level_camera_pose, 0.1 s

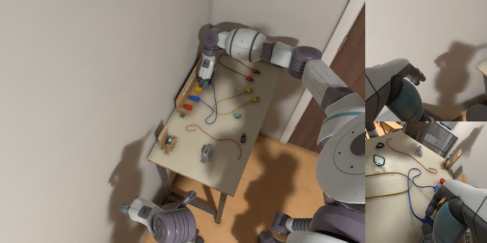R 69 1316 986, 6 100 4, -48 7 -88, 10, tips 24 36 133, 27 76 135, 9 55 78. L -155 1000 221, 0 100 0, 90 0 -44, 119, tips 21 14 152, 30 -130 154, 6 -130 154. Base. Camera 2130, -4 87 50, 100 5 0
R517829497506600504452507412010t500500500i500500500m500500500 L461750305500600500590500456119t500500500i500500500m500500500 B500500500

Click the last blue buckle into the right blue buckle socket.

R516829497506600504453507412000t501510496i501491496
